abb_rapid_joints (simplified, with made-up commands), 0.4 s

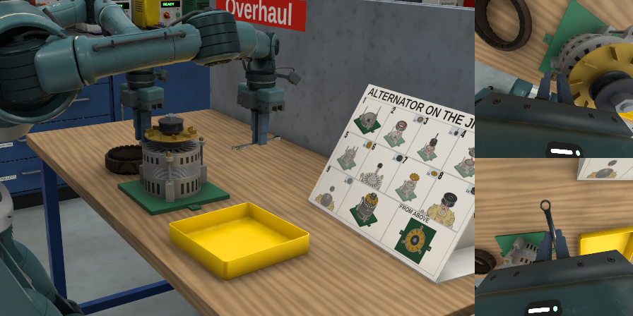R joints 100 18 -109 69 -75 79 -144, 557 -98 148, -1 0 -100, 20 -98 0, 9. L joints 102 32 -107 123 -86 76 -72, 344 89 132, -1 0 -100, 34 -94 0, 14. Torso joints 406. Base. Camera -105 -1289 547, 43 85 -31, 89 -45 1
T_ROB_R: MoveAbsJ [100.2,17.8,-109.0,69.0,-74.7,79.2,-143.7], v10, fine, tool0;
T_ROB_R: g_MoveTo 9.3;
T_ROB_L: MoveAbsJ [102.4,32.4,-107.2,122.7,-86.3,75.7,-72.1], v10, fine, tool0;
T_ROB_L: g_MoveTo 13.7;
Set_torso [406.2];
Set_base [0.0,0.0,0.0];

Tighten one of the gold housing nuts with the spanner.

T_ROB_R: g_MoveTo 0.0;
T_ROB_L: MoveAbsJ [103.3,32.0,-108.2,122.6,-85.8,74.8,-21.6], v10, fine, tool0;
Set_base [-0.1,0.0,0.0];
